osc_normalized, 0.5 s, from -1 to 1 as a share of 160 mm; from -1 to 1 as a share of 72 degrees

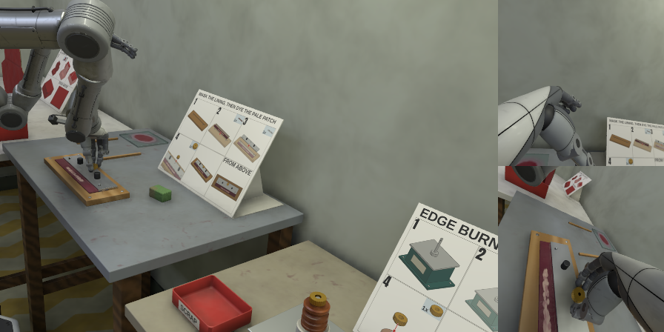R 502 -87 44, 1 -2 -100, 52 86 -1, 33, tips 15 26 134, 25 75 135, 6 75 135, -11 44 70. L 639 111 347, 41 -73 -56, -91 -31 -26, 104, tips 9 10 133, 25 -112 135, 7 -113 135, -11 -113 131. Camera 199 -1450 558, 51 79 -34, 86 -51 9

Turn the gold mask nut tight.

[-0.008, 0.001, 0.000, -0.003, 0.003, 0.764, 0.37, 0.000, 0.000, 0.000, 0.000, 0.000, 0.000, 0.000, 0.000, 0.000, 0.000, 0.000, 0.000, 0.000, -0.001, 0.000, 0.000, 0.000, 0.000, -1.00, 0.000, 0.000, 0.000, 0.000, 0.000, 0.000, 0.000, 0.000, 0.000, 0.000, 0.000, 0.000]
